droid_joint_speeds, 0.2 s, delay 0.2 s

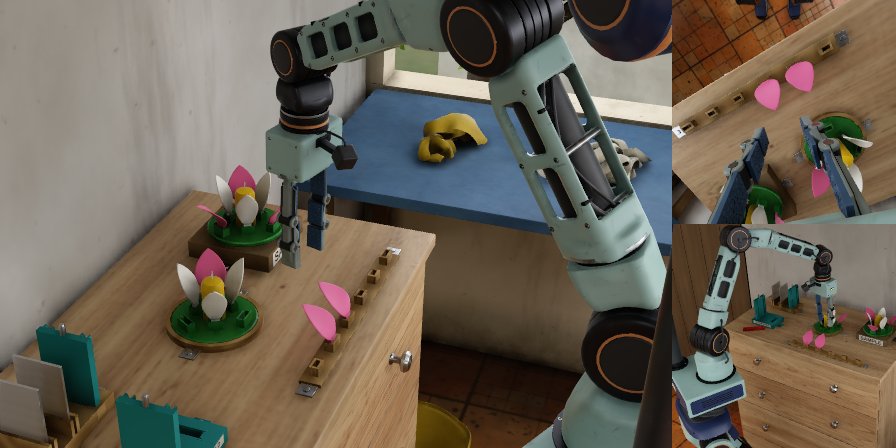R joints -25 25 -28 96 13 61 -20, 531 28 128, 2 0 -100, -23 97 0, 47. Torso joints 399. Base. Camera -387 826 853, 63 -59 -50, -68 -73 0

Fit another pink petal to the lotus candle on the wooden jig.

[0.08, 0.05, 0.06, 0.26, 0.01, -0.27, -0.25, 0.66, 0.000, 0.000, 0.000, 0.00]
